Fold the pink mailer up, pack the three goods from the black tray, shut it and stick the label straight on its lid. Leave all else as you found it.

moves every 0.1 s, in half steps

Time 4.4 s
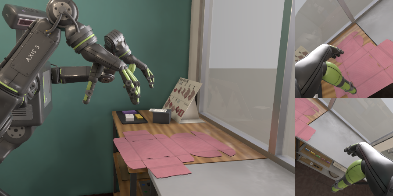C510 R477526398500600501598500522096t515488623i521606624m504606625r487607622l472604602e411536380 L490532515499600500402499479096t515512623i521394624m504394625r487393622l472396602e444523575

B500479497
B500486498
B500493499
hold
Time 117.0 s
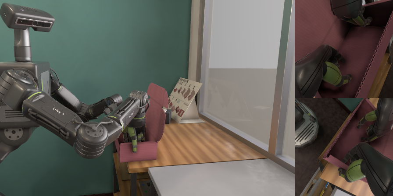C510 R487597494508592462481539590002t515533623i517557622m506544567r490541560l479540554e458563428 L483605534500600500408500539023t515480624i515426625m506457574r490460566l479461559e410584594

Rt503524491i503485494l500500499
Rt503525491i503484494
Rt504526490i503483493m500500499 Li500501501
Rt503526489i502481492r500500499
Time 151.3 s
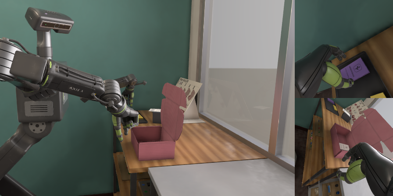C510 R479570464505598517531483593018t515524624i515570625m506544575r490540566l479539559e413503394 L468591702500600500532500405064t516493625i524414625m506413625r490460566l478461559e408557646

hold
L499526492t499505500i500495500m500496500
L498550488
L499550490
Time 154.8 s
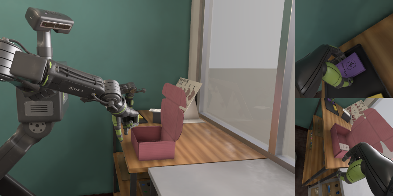C510 R479570464505598517531483593018t515524624i515570625m506544575r490540566l479539559e413503394 L468605701500600500532500405052t515489625i523422626m506422625r490460561l479460555e406563644

L498470500
L494440499r500499497l500499498
L489406493
L492394471500504500500
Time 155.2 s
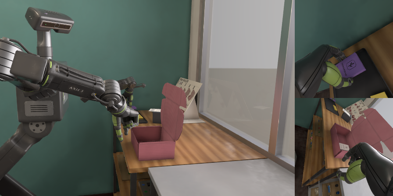C510 R479570465505598517531483593018t515524624i515570625m506544575r490540566l479539559e413503394 L467596701500600500532500405052t515489625i523422626m506422625r490459558l479459553e405558646

L502410437500514500500m500510498r499499499l500499498
L514440407500522500500
L522472390498528502500e488510500
L527490382498530502500r500499499e494512497
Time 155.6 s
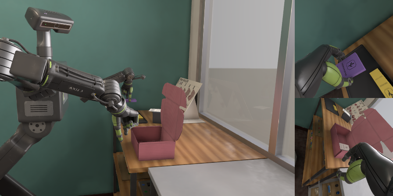C510 R479570464505598517531483593018t515524624i515570625m506544575r490540566l479539559e413503394 L469579683500600501517501401052t515489625i523422626m506422625r490458557l478458551e402558648

L531494379498530500500e495488507
L531496379498530500500e498464514
L527496382498530500500e506456515
L527496380498532500500e519458510
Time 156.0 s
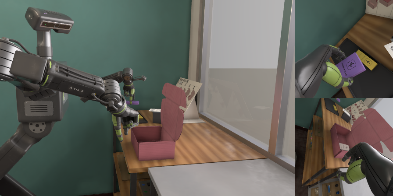C510 R479570464505598517531483593018t515524624i515570625m506544575r490540566l479539559e413503394 L474578657500600501494501400052t515489625i523422626m506422625r490458556l478458551e402552650

L528496377496532501500e534462502
L528494377496530501500e542466497
L531496379498530500500e555466489
L531496379498530500500e562474482
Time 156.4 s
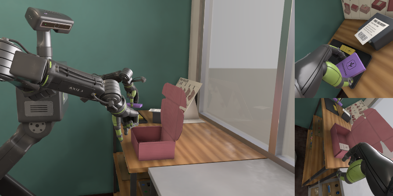C510 R479570464505598517531483593018t515524624i515570625m506544575r490540566l479539559e413503394 L480577631500600501471501404052t515489625i523422626m506422625r490458556l478458550e411545649

L529494379498530500500e567476475
L529492379498532500500e571476469
L529492381498532500500e572476462
L529494381498532500500e571464458
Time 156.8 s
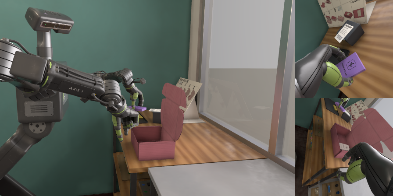C510 R479570464505598517531483593018t515524624i515570625m506544575r490540566l479539559e413503395 L486576604500600501450501414052t515489625i523422626m506422625r490458556l478458550e426539642

L529496381498536498500e567442457
L531498383498544498500t500479497i500511498r500499500e560438454
L534502387498552500500e552462453
L534504391500558500500e546486452
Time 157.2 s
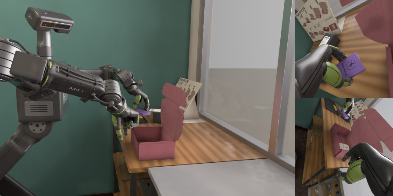C510 R479570464505598517531482593018t515524624i515570625m506544575r490540566l479539559e413503394 L492576578500600500425500434052t514489625i524422625m506422625r490457556l478458551e440529631

L535506395500562500500e537502459
L535508397498560500500e535504457
L535508395498554498500e537514447
L532508389498540498500e542522434
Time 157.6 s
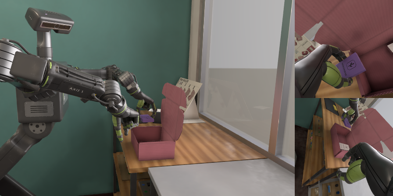C510 R479571464505598517531482593018t515524624i515570625m506544575r490540566l479539559e413504395 L500578554499600501404500473052t514489624i524422625m506422625r490457556l478458551e449529620

L527508385e549514411
L521506411e538512420
L506502457500500498500e517510459
Le503502492
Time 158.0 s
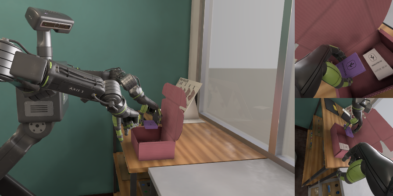C510 R480570464505598517531482593018t515524624i515570625m506544575r490540566l479539559e413503395 L504580535499600501402500481052t514489624i524422625m506422625r490457556l478458551e456532605

Lt502478497
L499498504
L498518500
L498552500
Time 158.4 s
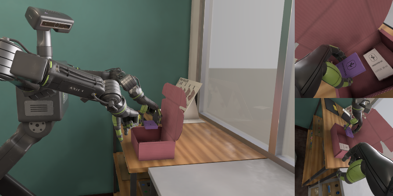C510 R479570464505598517531483593018t515524624i515570625m506544575r490540566l479539559e413503394 L504581535500600500402500481052t514489624i524422625m506422625r490457556l478458551e456533605

L498576502
L497584504e496540499
L497572504
L497550504t503478497
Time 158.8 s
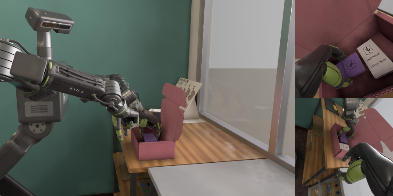C510 R480571464505598517531482593018t515524624i515570625m506544575r490540566l479539559e413503395 L503597536500600500402500480052t514489624i524422625m506422625r490457556l478458551e455542605

L498532502
L498528502
L498518500
hold
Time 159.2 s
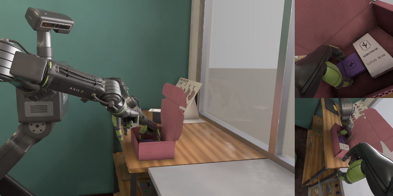C510 R479570464505598517531482593018t515524624i515570625m506544575r490540566l479539559e413503395 L503605536500600500402500480052t515489625i524422625m506422625r490457556l478458551e454545604

hold
L498500502t501484498i499508499m500508498
Lt500494500i500503500m500503500
Lt500501500i500499500m500499500
Lt500503500i500497500m500497500
Lt500504500i500495500m500495500
Lt500510500i500487500m500487500r500502503l500502504
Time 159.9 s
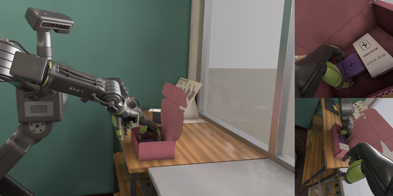C510 R479570464505598517531482593018t515524624i515570625m506544575r490540566l479539559e413503395 L504605536500600500402500480058t515492625i524419625m507419625r490457556l478458551e454545604

Lt500510500i500490500m500486500r500503504l500501503
Lt500509499m499487499r500501505l501502506
Lt499500500m499491499r500501503l500501503
Lt500496500l500500502
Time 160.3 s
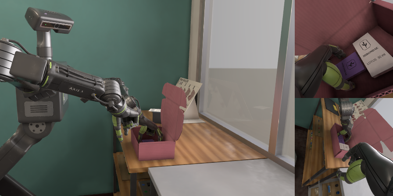C510 R479570464505598517531482593018t515524624i515570625m506544575r490540566l479539559e413503395 L503605536500600500402500480080t515502624i524409625m506404625r490459561l478460556e454546604

Li499501500m500500501r500501505l500500504
Lt500485501i499507501m500509501r500500502l501500502
Lt501475500i499513500m500516500r500499499l501500499
Lt501473499i499513500m500517499r500500497
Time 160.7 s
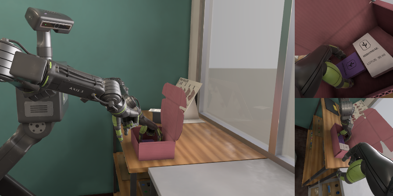C510 R479570464505598517531482593018t515524624i515570625m506544575r490540566l479539559e413503395 L503605536500600500402500480069t515494625i523413626m506407625r490460564l479460558e454545604

Lt500507499i501494499m501498500r500500502l500500501
L500488502t500514498i501491499r500501503l500500502
L500442502t500516498i501490499m501491500r500500502
L498392502t500507499i500496500m500497500r500500502l500500501e507442509
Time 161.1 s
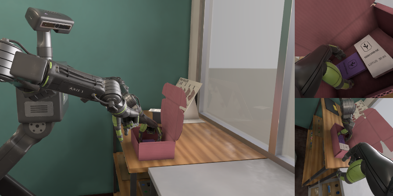C510 R480571464505598517531482593018t515524624i515570625m506544575r490540566l479539559e413503395 L504600536500600500402500480074t515498624i524409625m507409625r490460565l478460558e454543605

L492376513t500500501i499500500e504430516
L486388532t500497501e494440529
L475428572i500501500m500501500e470462566
L468466607500498502500e449484591
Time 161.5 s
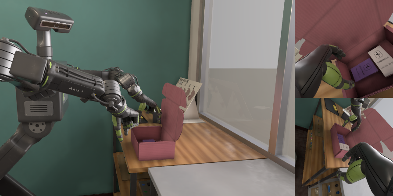C510 R479570464505598517531482593018t515524624i515570625m506544575r490540566l479539559e413503394 L501578544501600500402501481074t515498625i523409625m507409625r490460566l478460559e452531613

L462488622500496502500e434492599
L460492622e422492599
L462492622500498500500
L464494622500496500500
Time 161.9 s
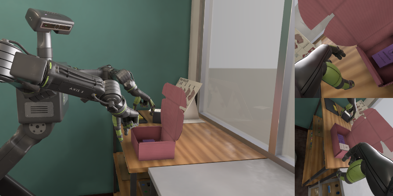C510 R479570464505598517531482593018t515524624i515570625m506544575r490540566l479539559e413504395 L494576571500600500402500478074t515497625i524409625m507409625r490460566l478460559e435530636

L470500623
L476506624500498502500e397496562
L480510628500496500500
L484514627500496500500
